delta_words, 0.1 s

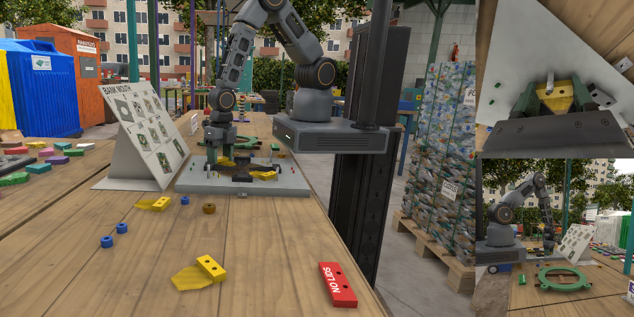R -49 263 977, -1 100 0, 72 0 70, 55. Base. Camera 302, 1 26 97, 100 -3 0

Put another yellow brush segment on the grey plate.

R right 0 tipaway 0 open 15 B500500500
